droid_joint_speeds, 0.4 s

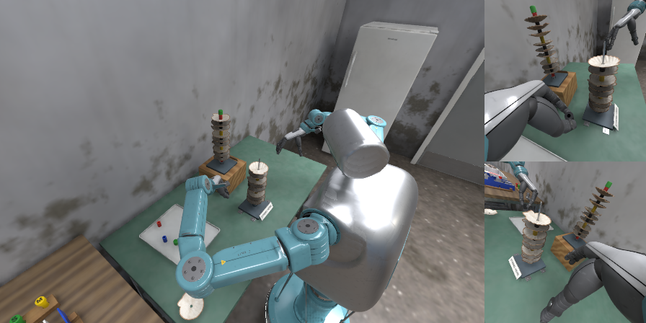R joints 109 81 -92 122 106 -56 11, 431 -253 266, -17 25 -95, 83 55 0, 96, tips 15 -13 123, 24 106 124, 7 106 125. L joints 81 60 -67 109 104 -57 15, 480 161 239, -29 -40 -87, -80 60 0, 4, tips 15 -33 124, 16 -59 126, 7 -44 63. Torso joints 249. Base. Camera 5 625 930, 51 -60 -61, -74 -67 4

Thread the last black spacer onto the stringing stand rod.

[0.01, 0.00, 0.01, 0.00, 0.01, -0.01, 0.00, 0.00, 0.000, 0.000, 0.000, 0.000, 0.000, 0.000, 0.000, 0.000, 0.000, 0.40, -0.60, -0.03, -0.24, 0.14, -0.30, 0.07, 1.00, 0.000, 0.000, 0.000, 0.000, 0.000, 0.000, 0.000, 0.000, 0.000, -0.004, 0.000, 0.000, 0.000]
